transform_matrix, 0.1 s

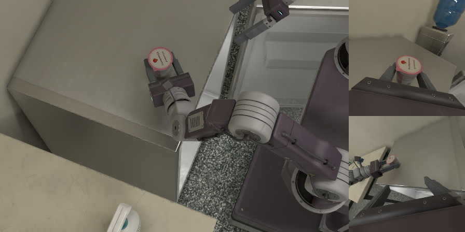R 406 -141 966, 60 49 -63, 38 -87 -32, 110. L 569 14 907, 58 -71 -39, -77 -64 0, 60. Camera 288 634 2356, 12 -32 -94, -93 -37 1
right matrix: 0.706 0.378 0.599 0.406 0.044 -0.868 0.495 -0.141 0.707 -0.323 -0.630 0.966; gripper: 0.110
left matrix: 0.252 -0.772 0.584 0.569 -0.301 -0.636 -0.711 0.014 0.920 0.004 -0.393 0.907; gripper: 0.060

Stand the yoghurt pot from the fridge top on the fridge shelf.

right matrix: 0.706 0.377 0.600 0.405 0.045 -0.868 0.494 -0.141 0.707 -0.322 -0.630 0.966
left matrix: 0.223 -0.829 0.513 0.516 -0.324 -0.559 -0.763 0.024 0.919 0.004 -0.393 0.917; gripper: 0.058
